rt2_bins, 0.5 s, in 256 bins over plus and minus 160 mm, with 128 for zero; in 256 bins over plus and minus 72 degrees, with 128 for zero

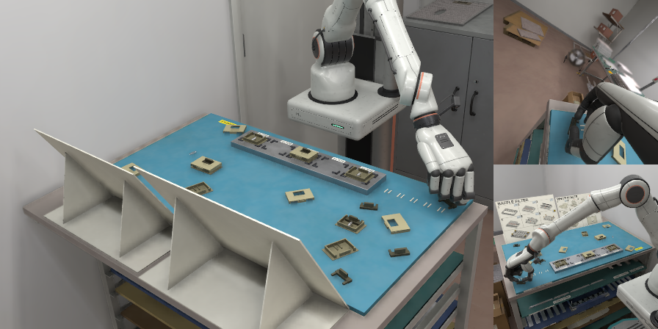R 434 609 22, 1 2 -100, 46 89 2, 6, tips 24 46 154, 25 85 156, 9 61 101, -14 57 90, -30 56 81. Base. Camera 1700 1137 904, -63 -60 -50, -66 75 -7

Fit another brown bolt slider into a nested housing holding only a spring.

0 128 111 171 128 128 118 255 128 130 127 128 126 127 128 128 122 127 129 122 128 130 123 128 128 128
